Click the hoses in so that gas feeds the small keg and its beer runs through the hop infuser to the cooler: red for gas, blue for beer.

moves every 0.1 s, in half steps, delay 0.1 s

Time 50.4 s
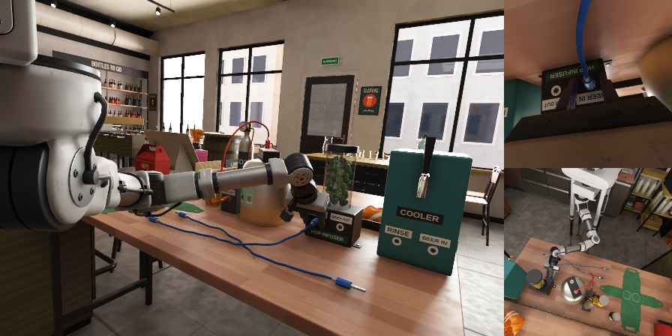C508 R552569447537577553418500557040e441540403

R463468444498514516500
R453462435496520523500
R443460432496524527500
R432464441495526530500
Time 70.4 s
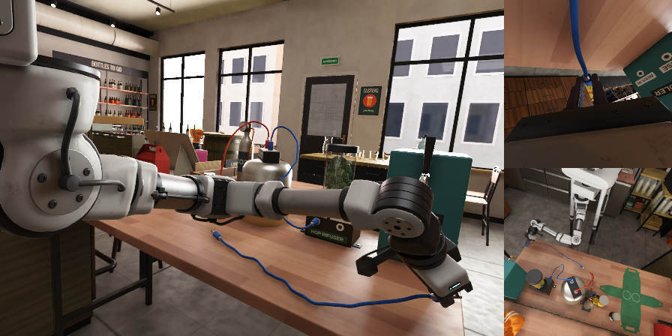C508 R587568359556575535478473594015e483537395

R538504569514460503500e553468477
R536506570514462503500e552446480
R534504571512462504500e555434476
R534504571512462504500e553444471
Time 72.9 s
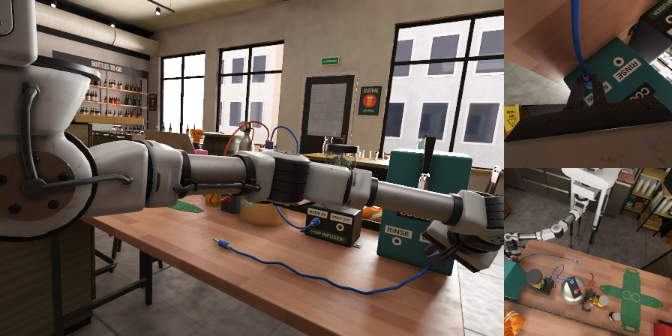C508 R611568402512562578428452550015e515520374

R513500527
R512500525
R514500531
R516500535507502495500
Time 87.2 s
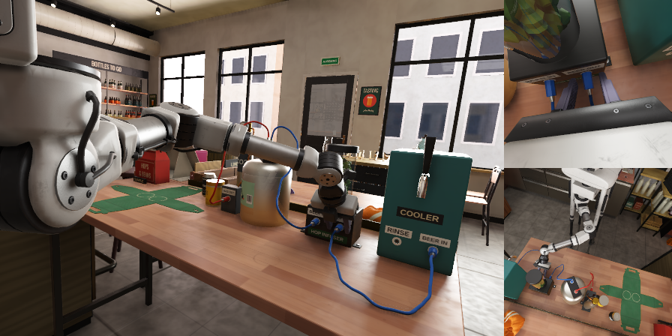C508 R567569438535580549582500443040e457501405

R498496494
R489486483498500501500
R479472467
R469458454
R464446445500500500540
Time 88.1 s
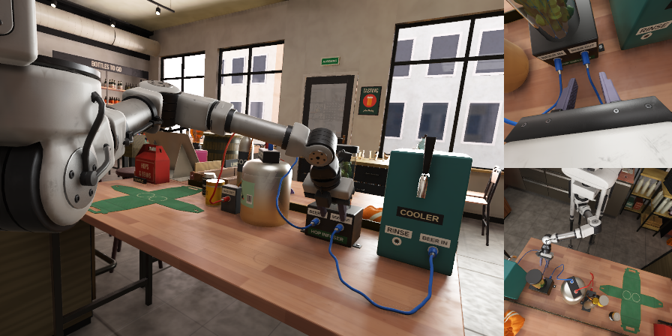C508 R556552423534580549582500443054e445486403

R466432451498500501540e463496497
R471442460498500501534e473492496
R480452469e483486494
R488468479e489498500
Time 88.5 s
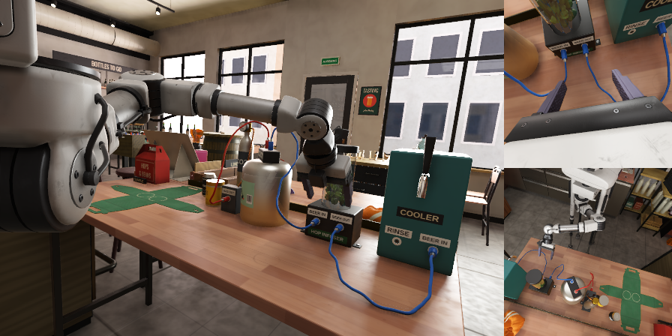C508 R549539413534580549582500442099e439484402

R492486490e494506502
Re498502501
hold
hold
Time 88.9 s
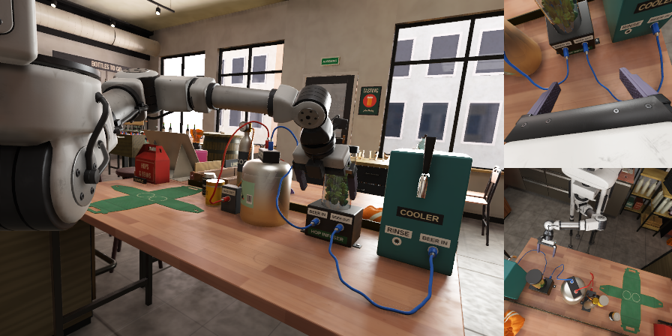C508 R548536412534580549582500442110e438484402

hold
hold
hold
hold
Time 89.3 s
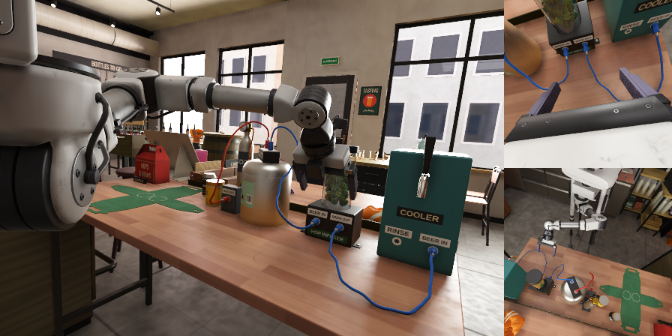C508 R548536411534580549582500442110e438484402

hold
hold
hold
hold
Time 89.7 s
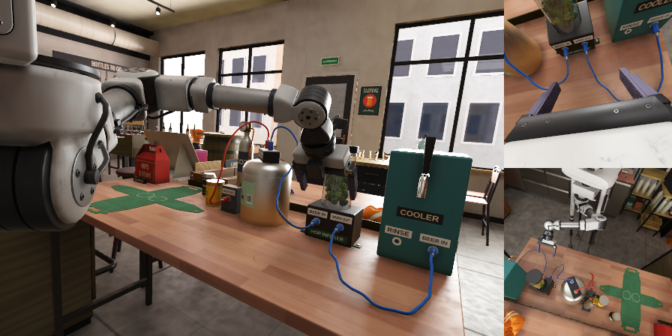C508 R548536412534580549582500442110e438484402

done
